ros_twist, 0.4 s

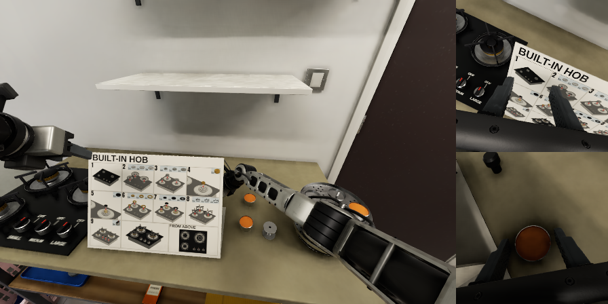R 646 -12 31, 40 58 -71, 82 -57 0, 64. L 507 303 326, 71 1 -71, 0 -100 -1, 53. Base. Camera 129 -13 540, 84 -12 -53, -14 -99 0

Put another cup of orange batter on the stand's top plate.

right_twist: {linear: {x: 0.002, y: -0.002, z: 0.001}, angular: {x: 0.00, y: 0.00, z: 0.00}}
right_gripper: {position: 0.036}
left_twist: {linear: {x: 0.000, y: 0.000, z: 0.000}, angular: {x: 0.00, y: 0.00, z: 0.00}}
left_gripper: {position: 0.053}
cmd_vel: {linear: {x: 0.000, y: 0.000}, angular: {z: 0.000}}
